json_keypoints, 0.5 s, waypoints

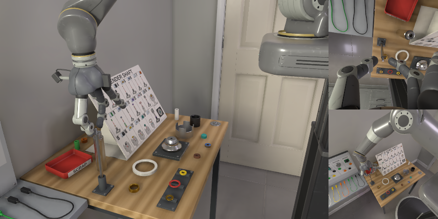R 580 326 1008, 0 -5 -100, 6 -100 5, 26, tips 0 -26 176, 30 122 159, 0 23 178, -30 123 158. Base. Camera 155 885 1326, 33 -87 -38, -94 -35 -1
{"arm": {"points": [579.9, 332.1, 1127.7, 578.6, 348.7, 1006.8, 581.5, 303.4, 1009.0], "thumb": [0.0, -25.6, 175.7], "index": [30.3, 122.3, 159.2], "middle": [0.0, 23.2, 177.6], "ring": [-30.3, 123.1, 158.5]}, "base": [0.0, 0.0, 0.000]}

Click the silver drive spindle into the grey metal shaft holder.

{"arm": {"points": [579.4, 331.4, 1098.8, 578.3, 348.4, 977.8, 581.2, 302.7, 980.0], "thumb": [0.0, -25.5, 176.2], "index": [30.3, 125.3, 156.2], "middle": [0.0, 23.8, 177.8], "ring": [-30.3, 125.3, 156.3]}}
